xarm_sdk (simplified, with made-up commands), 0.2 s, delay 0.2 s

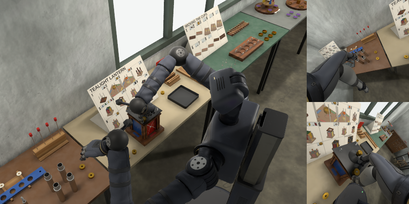R 464 -45 189, 0 0 -100, 12 -99 0, 27, tips 15 25 125, 24 68 126, 7 68 126, -10 40 66, -22 40 59. L 443 344 347, 0 0 -100, -100 0 0, 96, tips 15 12 123, 21 -106 124, 4 -106 125, -13 -107 122, -28 -104 102. Base. Camera -26 826 1287, 32 -64 -70, -90 -45 0
right.set_servo_cartesian([464.4, -45.0, 188.9, 180.0, -0.1, 7.0])
right.set_gripper_position(241)
right.move_thumb(15.0, 25.4, 124.7)
right.move_index(24.0, 67.8, 125.6)
right.move_middle(6.6, 67.6, 125.5)
right.move_ring(-10.0, 40.1, 65.9)
right.move_little(-21.7, 39.5, 59.4)
left.set_servo_cartesian([442.8, 344.0, 346.9, 179.9, 0.0, -89.9])
left.set_gripper_position(850)
left.move_thumb(15.0, 12.0, 123.1)
left.move_index(21.1, -105.7, 124.2)
left.move_middle(4.0, -106.2, 125.3)
left.move_ring(-12.6, -106.9, 121.5)
left.move_little(-28.2, -104.4, 102.2)
base.move(0.0, 0.0, 0.0)

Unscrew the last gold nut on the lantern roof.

right.set_servo_cartesian([463.9, -45.5, 189.3, 180.1, 0.0, 3.0])
right.set_gripper_position(224)
right.move_thumb(14.9, 28.5, 124.7)
right.move_index(24.0, 64.7, 125.6)
right.move_middle(6.6, 64.6, 125.5)
right.move_ring(-10.0, 40.2, 65.6)
right.move_little(-21.6, 39.6, 59.2)
left.set_servo_cartesian([442.6, 343.4, 347.2, 179.9, 0.0, -90.0])
base.move(0.1, 0.2, 0.0)
